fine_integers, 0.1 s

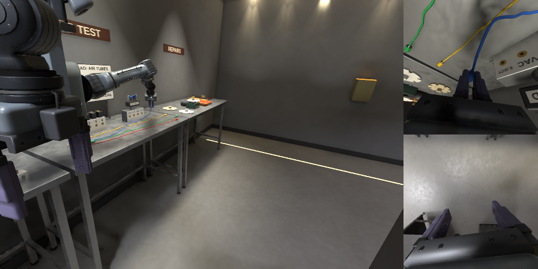R 531 -408 297, 0 0 -100, 0 100 0, 94. L 31 904 119, -18 42 -89, -92 -39 -1, 14. Base. Camera 776 -585 470, -17 92 -35, 98 20 7
53077,-40792,29707,2,-31416,9,9400,3114,90375,11902,-23564,15510,5663,1417,0,0,0

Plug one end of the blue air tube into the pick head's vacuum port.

53071,-40802,29712,2,-31417,0,9400,3062,88014,11808,-24984,13797,6037,0,3,-2,0
